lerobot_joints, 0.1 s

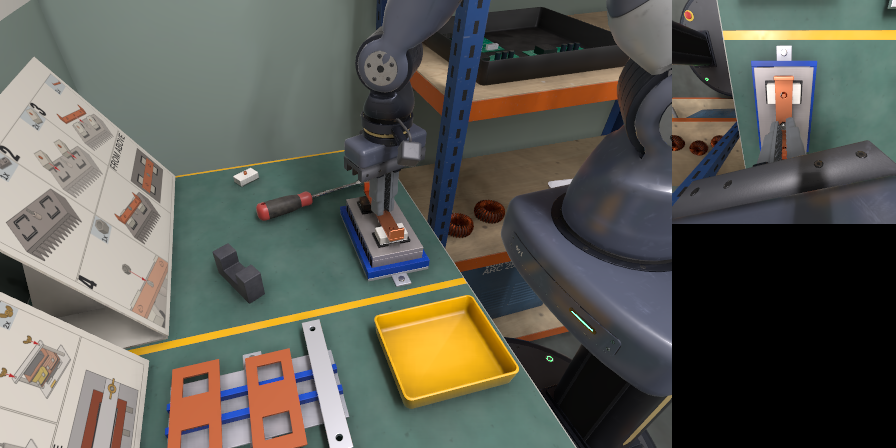R joints 38 34 117 0 28 37, 307 -192 75, 0 0 -100, 97 25 0, 9. Torso joints 535. Base. Camera 510 293 471, -19 -74 -64, -96 28 -3
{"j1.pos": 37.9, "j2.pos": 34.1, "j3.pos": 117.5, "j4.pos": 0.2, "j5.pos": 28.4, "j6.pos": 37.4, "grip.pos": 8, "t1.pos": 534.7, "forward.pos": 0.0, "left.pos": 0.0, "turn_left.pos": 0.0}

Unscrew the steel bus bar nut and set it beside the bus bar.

{"j1.pos": 37.9, "j2.pos": 34.2, "j3.pos": 117.4, "j4.pos": 0.2, "j5.pos": 28.5, "j6.pos": 11.0, "grip.pos": 0, "t1.pos": 534.7, "forward.pos": 0.2, "left.pos": -0.2, "turn_left.pos": 0.0}
